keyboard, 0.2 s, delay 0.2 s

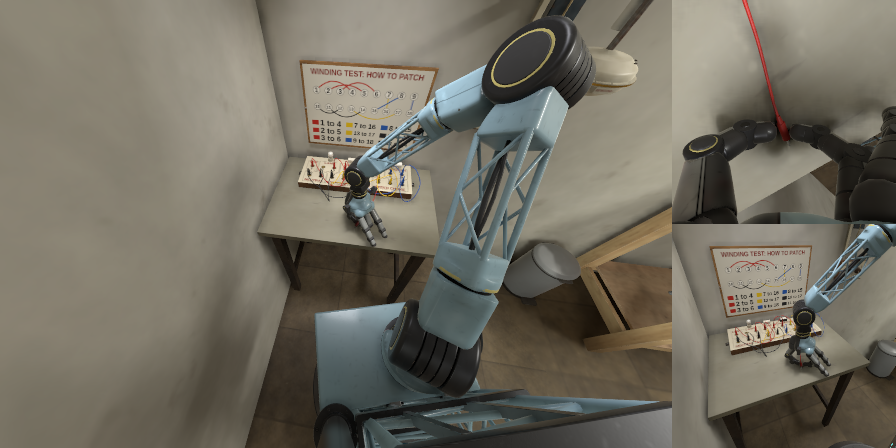R 94 782 568, 5 100 -5, 65 -7 -76, 15, tips 0 -21 157, 30 123 157, 0 17 159, -30 120 161. Base. Camera 786, 0 81 59, 100 0 0

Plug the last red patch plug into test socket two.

> z3
